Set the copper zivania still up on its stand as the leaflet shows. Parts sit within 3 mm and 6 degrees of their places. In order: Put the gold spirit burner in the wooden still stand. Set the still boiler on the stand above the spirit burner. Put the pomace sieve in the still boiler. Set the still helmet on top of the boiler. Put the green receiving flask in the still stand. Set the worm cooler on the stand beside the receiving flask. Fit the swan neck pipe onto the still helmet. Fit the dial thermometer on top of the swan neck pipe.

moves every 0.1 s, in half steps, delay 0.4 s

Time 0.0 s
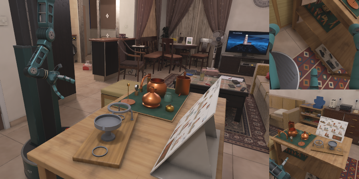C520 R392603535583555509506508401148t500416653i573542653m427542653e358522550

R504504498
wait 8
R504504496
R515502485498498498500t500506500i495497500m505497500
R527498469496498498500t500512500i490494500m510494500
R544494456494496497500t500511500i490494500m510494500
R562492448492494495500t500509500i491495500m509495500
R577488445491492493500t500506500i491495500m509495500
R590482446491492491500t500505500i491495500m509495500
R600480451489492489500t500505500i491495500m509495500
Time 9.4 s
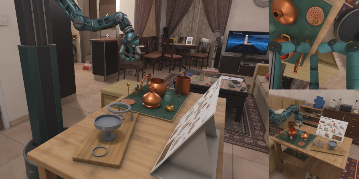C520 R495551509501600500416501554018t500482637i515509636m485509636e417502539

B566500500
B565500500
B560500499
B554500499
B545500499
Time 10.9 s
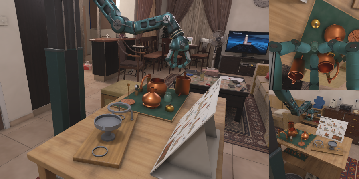C520 R553552478500600500416500555018t500482637i515509636m485509636e476502508

hold
hold
hold
R500508496
R502520498e510514517
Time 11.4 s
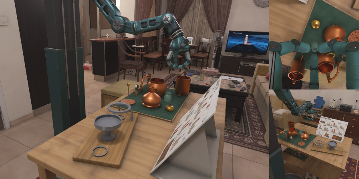C520 R554552478500600500416500555018t500482637i515509636m485509636e476502508

R500534500e509532515
R498546500e509542515
R498554498e509542515
R498556496e509542515
R498550496e509542515
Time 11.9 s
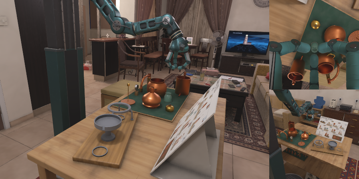C520 R554556478500600500416500555018t500482637i515509636m485509636e476506508

R500546498e509540515
R500542498e509540515
R498544498e509540515
R498544498e509540515
R498544496e509540515
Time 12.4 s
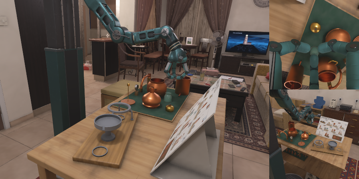C520 R554568478500600500416500555018t500482637i515509636m485509636e476516508

R500540496e509540513
R500528498e511534513
hold
R498502498
hold
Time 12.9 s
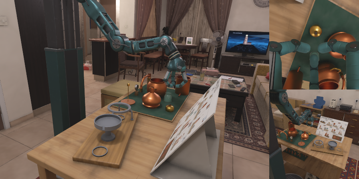C520 R554580478500600500416500555018t500482637i515509636m485509636e476527508

hold
hold
R498514500500504498500
R494522503498506496500
R489516509497512492500
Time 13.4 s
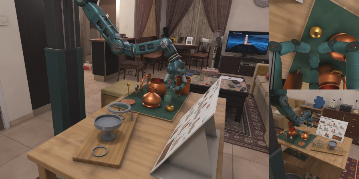C520 R554582478500600500416500555018t500482637i515509636m485509636e476532508

R487508511497518490500
R491518507500520498500
R496536500503518508500
R500538498505514508500
R500530498503510506500
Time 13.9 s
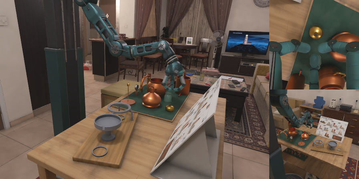C520 R553584479504600498420504560018t500482637i515509636m485509636e474535510

R498518498
hold
hold
hold
R498514496502500500500
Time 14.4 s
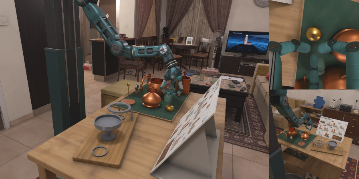C520 R552592480500600500429500570018t500482637i515509636m485509636e475534511

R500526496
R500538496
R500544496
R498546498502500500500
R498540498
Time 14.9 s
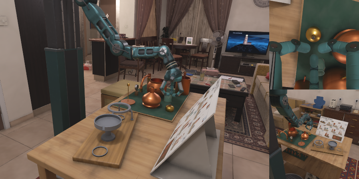C520 R552593480500600500429500570018t500482637i515509636m485509636e475534511

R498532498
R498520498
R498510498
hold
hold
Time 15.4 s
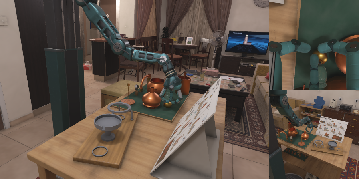C520 R552604480500600501429499570018t500482637i515509636m485509636e477532510

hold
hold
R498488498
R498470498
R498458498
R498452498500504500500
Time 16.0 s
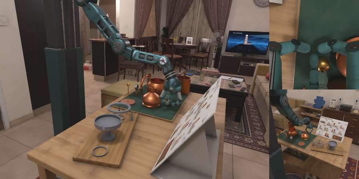C520 R552606480500600501429499570018t500482637i515509636m485509636e478531510

R496454500498514496500
R496462504495522490500
R495474514495526484500
R496482526496528480500
R497484532496532482500
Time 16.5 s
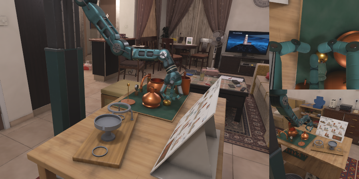C520 R552596480501600500431500572018t500482637i515509636m485509636e476533511

R495482535499534486500
R497478536503534492500
R497480536508534497500
R499488538508534503500
R499502538509534509500
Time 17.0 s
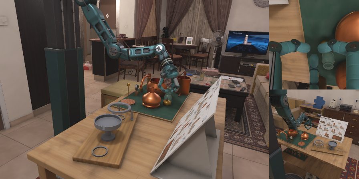C520 R552589486515599494453512587018t500482637i515509636m485509636e470539517

R501514532511532515500
R500522524512530519500
R499528514508526517500
R496530504505522514500
R496530500503516508500
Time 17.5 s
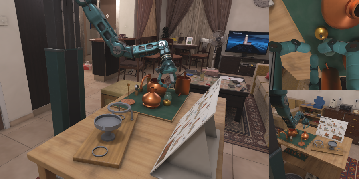C520 R552586498510599497486505599018t500482637i515509636m485509636e476535522

R496526498502510504500
R496516498500506500500
R496506496500502500500
R496502498
hold
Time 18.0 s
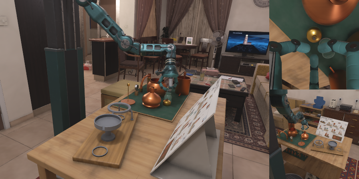C520 R552594500499600500504500600018t500482637i515509636m485509636e485527522

hold
hold
R496498498
hold
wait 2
R496514500
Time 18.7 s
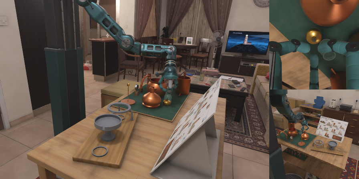C520 R552595500499600500504500600018t500482637i515509636m485509636e486526522

R496528500
R496540498
R496544498
R492536499
R492522499
R492508499
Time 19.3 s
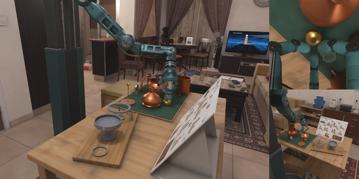C520 R551597500499600500504500600018t500482637i515509636m485509636e486526522

R490500499
hold
hold
Rt500503500i498499500m502499500
Rt500505500i496498500m504498500
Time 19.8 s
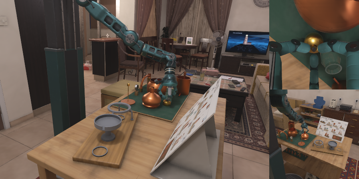C520 R552606500499600500504500600018t500482637i515509636m485509636e491520521

Rt500505500i496497500m504497500
Rt500505500i496497500m504497500
Rt500505500i496497500m504497500
Rt500505500i496497500m504497500
Rt500505500i495497500m505497500
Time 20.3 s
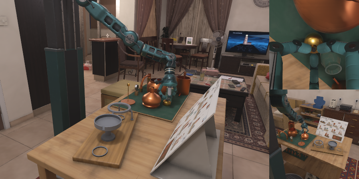C520 R552606500499600500504500600011t500486637i512507637m488507637e491520521

Rt500501499i499499499m501499499
Rt500502497i496498496m504498496
Rt500503497i495497495m505497495
Rm504498496
Rt500503498m505497496
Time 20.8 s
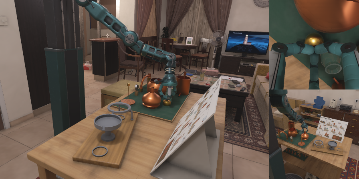C520 R552605500499600500504500600002t500491638i509505638m492505638e491520521

Ri494497496
Rt500504497i494496495m506497495
hold
R492496499
R494484499
R494466499
R495450492
R496442482502500498500
R502450450
R503464415
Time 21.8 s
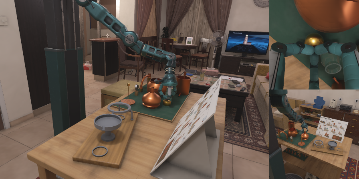C520 R552604500499600500504500600002t500491636i508505636m492505636e488523521

R497470396
R483474393
R463476399
R448476406498500500500
R431480418
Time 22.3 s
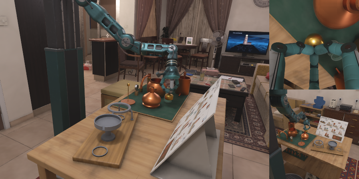C520 R552592490500600500504500600002t500491636i508505636m492505636e487524516

R421480425
R412484435
R405488442
R398492455
R394494463
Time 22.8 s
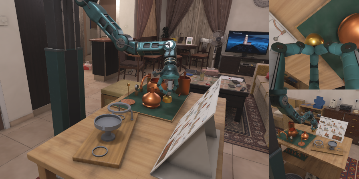C520 R542585464500600500504500600002t500491636i508505636m492505636e480527504

R393496473
R392500479
R390502488
R393506493i493496494m507496495
R405516498
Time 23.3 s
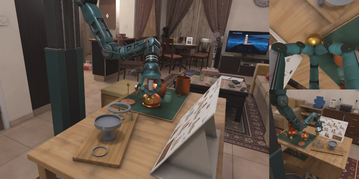C520 R516581450500600500504500600002t500491636i508505636m492505636e462539502

R426526498
R456534500
R484534497
R498522496
hold
